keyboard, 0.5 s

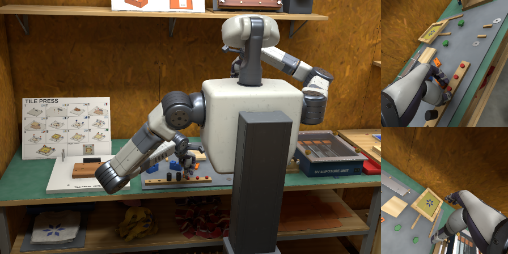R 228 463 1806, 0 100 0, -17 0 99, 96, tips 15 -12 123, 21 106 124, 4 106 125, -13 107 122, -28 104 102. L 20 818 1566, 0 100 0, -35 0 -94, 22, tips 15 -28 124, 23 -66 125, 6 -65 125, -10 -40 66, -22 -39 59. Base. Camera 869, 1 36 93, 100 -4 0

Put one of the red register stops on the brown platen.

L> f10
